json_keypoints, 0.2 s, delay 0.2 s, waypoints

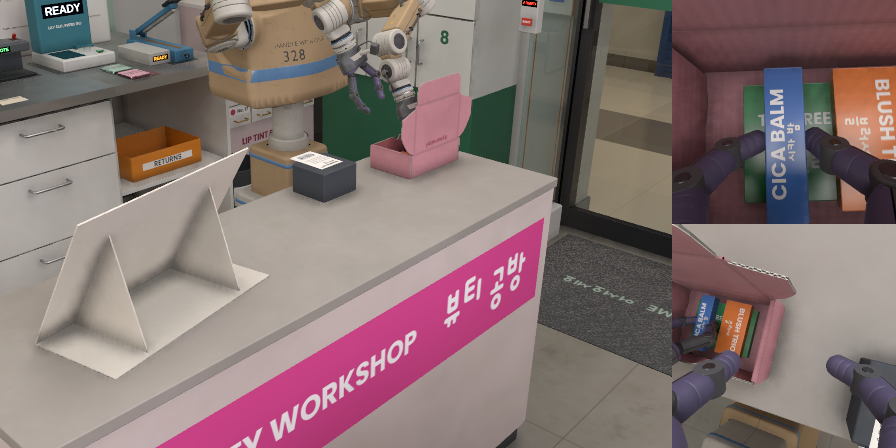R 486 -161 211, 35 31 -89, 21 -95 -24, 61, tips 0 -39 146, 0 38 147. L 492 50 30, 47 0 -88, 2 -100 1, 23, tips 0 21 146, 0 -19 146. Base. Camera 1779 -1664 775, -62 66 -41, 73 69 0
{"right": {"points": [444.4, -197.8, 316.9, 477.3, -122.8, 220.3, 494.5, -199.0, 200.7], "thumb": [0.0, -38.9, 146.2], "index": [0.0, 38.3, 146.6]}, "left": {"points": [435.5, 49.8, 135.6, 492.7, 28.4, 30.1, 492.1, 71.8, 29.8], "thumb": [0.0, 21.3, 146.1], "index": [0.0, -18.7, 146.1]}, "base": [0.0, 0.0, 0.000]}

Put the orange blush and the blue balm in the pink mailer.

{"right": {"points": [443.0, -197.1, 316.1, 479.0, -128.9, 218.0, 493.0, -193.5, 201.9], "thumb": [0.0, -31.1, 145.7], "index": [0.0, 29.5, 146.2]}, "left": {"points": [435.4, 50.7, 134.9, 492.4, 24.7, 29.2, 492.3, 77.0, 29.2], "thumb": [0.0, 26.7, 146.2], "index": [0.0, -24.5, 146.3]}, "base": [0.0, 0.6, 0.000]}
